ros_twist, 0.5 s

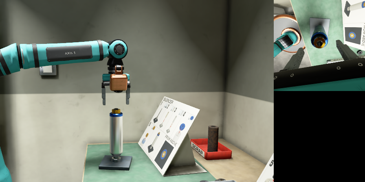R 481 111 1100, 0 0 -100, 100 5 0, 90. Camera 396 -983 1268, 16 98 -11, 99 -16 1

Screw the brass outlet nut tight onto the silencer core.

twist: {linear: {x: -0.001, y: 0.000, z: 0.091}, angular: {x: 0.00, y: 0.01, z: 0.00}}
gripper: {position: 0.100}
